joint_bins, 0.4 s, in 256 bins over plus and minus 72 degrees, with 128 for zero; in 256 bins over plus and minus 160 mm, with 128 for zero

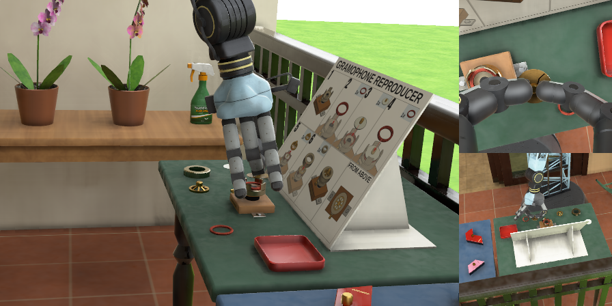R joints 26 38 -15 117 46 14 39, 581 -396 93, 23 -16 -96, -48 -88 3, 3, tips 0 -15 158, 30 112 167, 0 11 160, -30 112 167. Torso joints 480. Camera -1 -1462 453, 42 87 -26, 90 -42 5

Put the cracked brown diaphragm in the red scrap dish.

118 133 103 120 129 140 156 0 128 128 128 128 128 128 128 128 128 128 128 128 128
